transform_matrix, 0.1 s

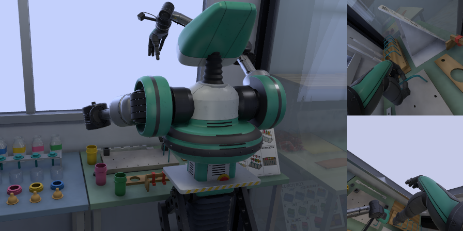R 516 61 514, 0 0 -100, 100 0 0, 96, tips 15 -12 123, 21 106 124, 4 106 125, -13 107 122, -28 104 102. L 473 -13 97, -1 -1 -100, -1 100 -1, 0, tips 18 -37 106, 19 -53 108, 7 -45 63, -10 -43 56, -22 -42 51. Base. Camera -945 484 724, 89 -33 -31, -32 -94 6
right matrix: -0.001 1.000 0.001 0.516 1.000 0.001 -0.004 0.061 -0.004 0.001 -1.000 0.514; gripper: 0.096; thumb: 0.015 -0.012 0.123; index: 0.021 0.106 0.124; middle: 0.004 0.106 0.125; ring: -0.013 0.107 0.122; little: -0.028 0.104 0.102
left matrix: -1.000 -0.012 -0.005 0.473 -0.012 1.000 -0.006 -0.013 0.005 -0.006 -1.000 0.097; gripper: 0.000; thumb: 0.018 -0.037 0.106; index: 0.019 -0.053 0.108; middle: 0.007 -0.045 0.063; ring: -0.010 -0.043 0.056; little: -0.022 -0.042 0.051
base: 0.000 0.000 0.000

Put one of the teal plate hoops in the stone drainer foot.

right matrix: -0.001 1.000 0.002 0.516 1.000 0.001 -0.004 0.062 -0.004 0.001 -1.000 0.514
left matrix: -1.000 -0.013 -0.005 0.473 -0.013 1.000 -0.006 -0.013 0.005 -0.006 -1.000 0.095; thumb: 0.018 -0.041 0.104; index: 0.020 -0.047 0.105; ring: -0.010 -0.044 0.056
